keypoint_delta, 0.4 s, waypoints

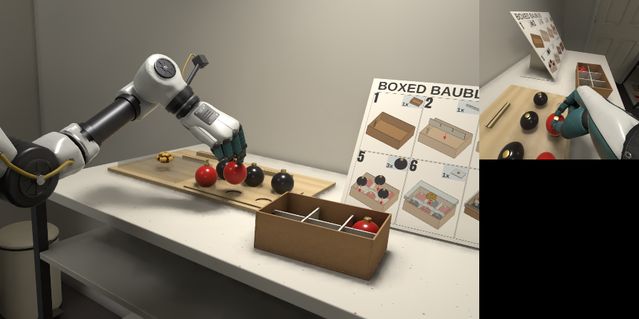R 2 221 889, 34 84 43, 79 0 -62, 1, tips 15 35 125, 16 57 125, 7 45 64, -10 43 57, -22 42 52. Base. Camera 315, 1 25 97, 100 -5 0

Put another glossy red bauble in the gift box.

R526434453501500497494500503t501504499i501495499m500500502r500499502l500499502 B500500500
